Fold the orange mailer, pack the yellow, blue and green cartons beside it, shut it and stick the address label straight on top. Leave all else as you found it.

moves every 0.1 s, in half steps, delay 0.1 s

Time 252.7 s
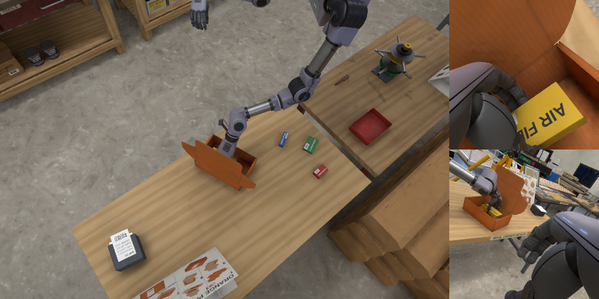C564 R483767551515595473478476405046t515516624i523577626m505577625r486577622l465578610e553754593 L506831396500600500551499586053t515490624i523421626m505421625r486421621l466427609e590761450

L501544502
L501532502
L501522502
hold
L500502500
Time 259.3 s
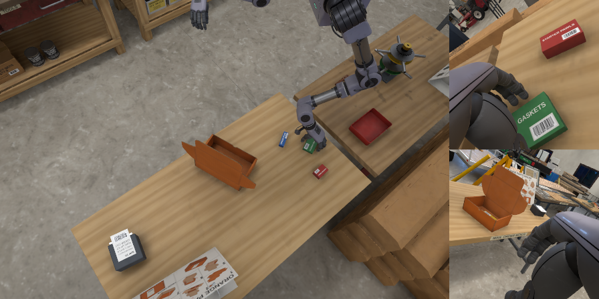C564 R483767551516595473478476405046t515516624i523577626m505577625r486577622l465578610e553754593 L625843424500600500413500550078t515500624i525407626m505406625r485406622l463410609e665750463

Lt500497500i500502500m500504500r500504500l501503501
Lt500495500i500504500m500505500r500505500l501504501
L502500499m500505500r500505500l501504500
Lt500496500i500504500m500505500r500505500l500502499
Lt500496500i500504500m500505500r500505500
Lt500496500i500504500m500505500r500505500
Lt500496500i500504500m500505500r500505500l500502499
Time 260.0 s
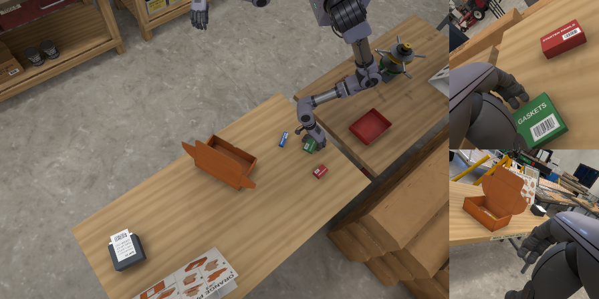C564 R483767551516595473478476405046t515516624i523577626m505577625r486577622l465578610e553754593 L625843424500600500413500550065t515493624i524413626m505414625r486414621l464417610e665750463

Lt500496500i500504500m500505500r500505500l501505500
Lt500496500i500504500m500505500r500505500l501506500
Lt500496500i500504500m500505500r500505500l501506500
Lt500496500i500505500m500505500r500505500l501506500
Lt500501500i500505500m500499500r500505500l501506500
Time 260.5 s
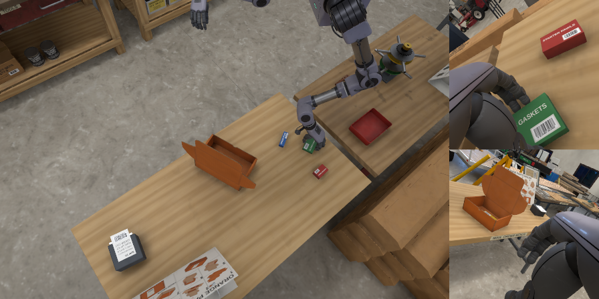C564 R483767551516595473478476405046t515516624i523577626m505577625r486577622l465578610e553754593 L625843424500600500413500550055t515489625i524419626m505421625r486421622l466423609e665750463

Li500505500m500499500r500499500l501505500
Li500502500l501505500
Lt500493500m500503500r500501500l500499500
Lt500487499i500503499m500504499r500501500
Lt501484499i500506499m500505499
Lr500502500
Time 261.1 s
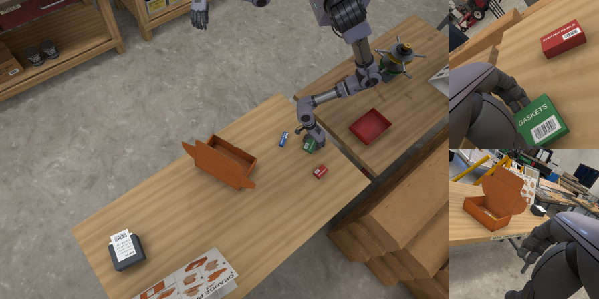C564 R483767551516595473478476405046t515516624i523577626m505577625r486577622l465578610e553754593 L625843424500600500413500550052t515489624i523422625m505422625r486422622l467428609e665750463

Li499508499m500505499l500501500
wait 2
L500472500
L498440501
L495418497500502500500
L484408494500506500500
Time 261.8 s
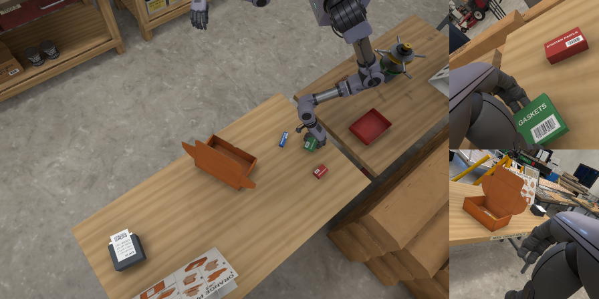C564 R483767551516595473478476405046t515516624i523577626m505577625r486577622l465578610e553754593 L625837424500600500413500550051t515488625i523422625m505422625r486422622l467428609e668747462

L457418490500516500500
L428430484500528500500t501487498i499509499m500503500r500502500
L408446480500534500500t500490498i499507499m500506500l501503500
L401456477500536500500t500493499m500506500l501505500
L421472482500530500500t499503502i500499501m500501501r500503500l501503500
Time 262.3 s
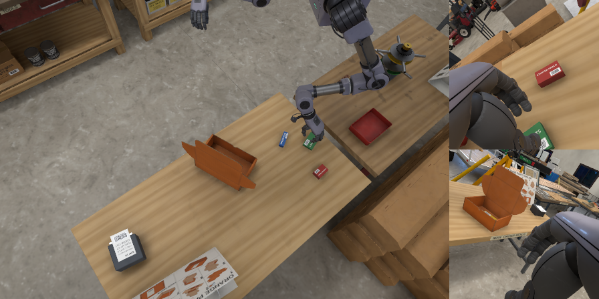C564 R483767551516595473478476405046t515516624i523577626m505577625r486577622l465578610e553754593 L611816420500600500424500565030t516474623i522431624m505427625r487425622l467429609e668746457

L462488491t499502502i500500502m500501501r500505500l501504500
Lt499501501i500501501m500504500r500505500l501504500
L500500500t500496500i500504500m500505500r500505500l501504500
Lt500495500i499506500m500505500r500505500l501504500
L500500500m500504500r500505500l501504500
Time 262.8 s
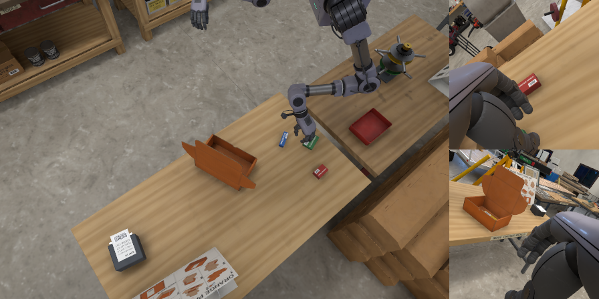C564 R483767551516595473478476405046t515516624i523577626m505577625r486577622l465578610e553754593 L601813418500600500433500575023t515472624i522434625m505434625r487432622l468436609e662751457

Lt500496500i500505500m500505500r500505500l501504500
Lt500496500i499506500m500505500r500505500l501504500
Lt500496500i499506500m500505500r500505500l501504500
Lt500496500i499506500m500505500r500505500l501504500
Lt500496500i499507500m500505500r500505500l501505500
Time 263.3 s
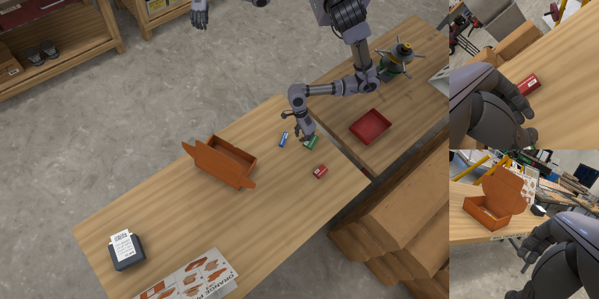C564 R483767551516595473478476405046t515516624i523577626m505577625r486577622l465578610e553754593 L601813418500600500433500575009t515466624i521443626m505441625r488439622l470442609e662750457

Lt500496500m500505500r500505500l501505500
L502502501t500501500i500497499m500498500r500499500l499496500
L517508509500494500500t500506500i501487501m500493500r499494500l498491500
L536516516500490500500t500510500i501487500m500489500r499491500l498492500
L544520520500488500500t500511500i501487500m500488500r499490500l498491500
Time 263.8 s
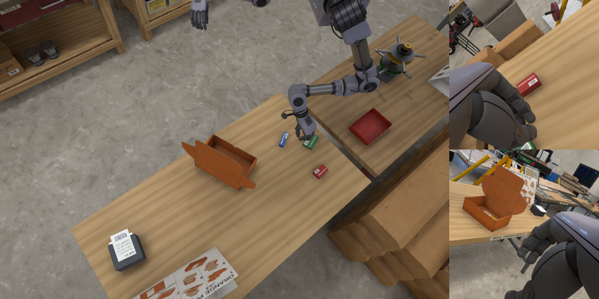C564 R482767551515595473478476405046t515516624i523577626m505577625r486577622l465578610e553754593 L602813419500600500432500573006t515465624i521444626m505442625r488441622l470442609e663750458

L544520520500486500500t500512500i501490499m500488500r499490500l498491500
L544520520500486500500t500512500i501488499m500488500r499489500l498489500
L544520520500488500500t500512500i501488500m500489500r499488500l497487500
L543518518500488500500t500512500i501488500m500489500r499488500l498489500
L543518518500488500500t500512500i501489500m500489500r499488500l497488500
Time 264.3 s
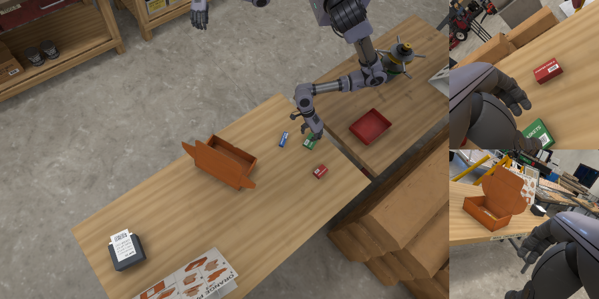C564 R483767551516595473478476405046t515516624i523577626m505577625r486577622l465578610e553754593 L616820425500600500423500564046t515484624i523423625m505423625r487423622l466424610e671745464

L541522519500488500500t500512500i501489500m500489500r499488500l498488499
L541524519500488500500t500510500i501490500m500490500r499490500l498490499
L529530514500490500500l499494499
L519536509l499497499
L507538504500498500500
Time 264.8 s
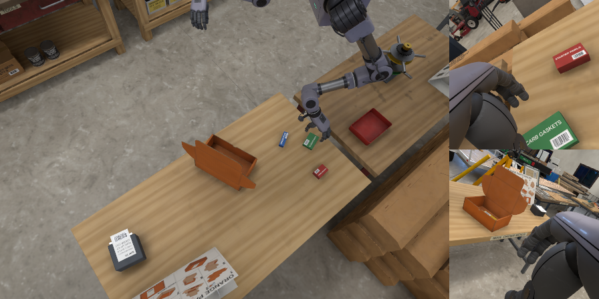C564 R483767551516595473478476405046t515516624i523577626m505577625r486577622l465578610e553754593 L626827429500600500417500555075t515498625i525408626m505408625r485408622l463409608e673743468

L502538501
L500524500
hold
L500500500
hold
hold
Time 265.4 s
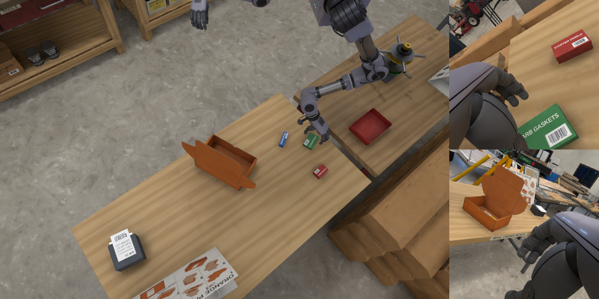C564 R483767551516595473478476405046t515516624i523577626m505577625r486577622l465578610e553754593 L626833430500600500417500555076t515499624i525408626m505408625r485408622l463410609e671745469

hold
L500518500
L500534500
L498538501
L498534499
L500530500
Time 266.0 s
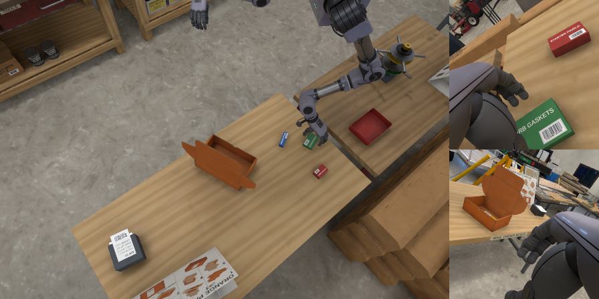C564 R483767551515595473478476405046t515516624i523577626m505577625r486577622l465578610e553754593 L626840430500600500417500555076t515499624i525408626m505408625r485408622l463410609e667748470

L500524500
L502514499
L500504500
hold
hold
